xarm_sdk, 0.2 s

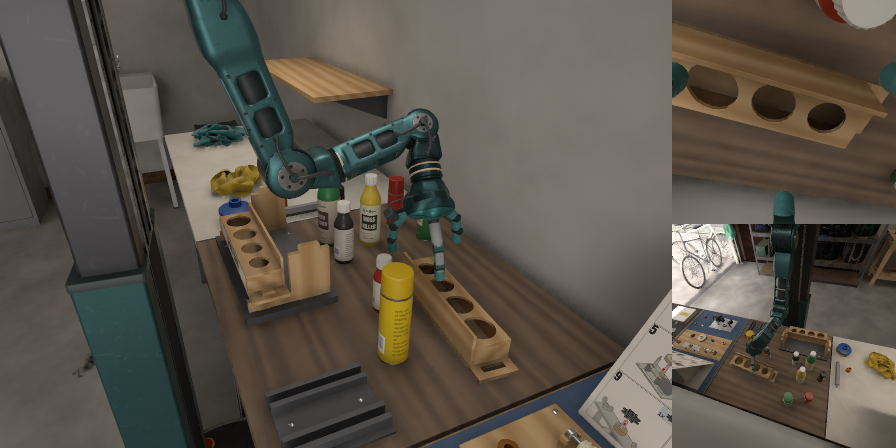R 450 -43 135, 10 -2 -99, 21 98 1, 138, tips 0 -77 152, 67 39 153, -67 39 153. Base. Camera 61 -741 619, 24 85 -47, 96 -28 -1
arm.set_servo_cartesian([449.9, -43.5, 134.9, 179.7, 6.1, 167.6])
arm.set_gripper_position(795)
arm.move_thumb(0.0, -77.2, 152.5)
arm.move_index(67.0, 38.7, 152.7)
arm.move_middle(-67.2, 38.8, 152.7)
base.move(0.0, 0.0, 0.0)

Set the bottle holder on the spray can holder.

arm.set_servo_cartesian([466.6, -79.3, 125.7, 179.6, 2.1, 154.6])
arm.set_gripper_position(796)
arm.move_thumb(0.0, -77.7, 152.5)
arm.move_index(67.1, 39.1, 152.6)
arm.move_middle(-67.0, 39.3, 152.7)
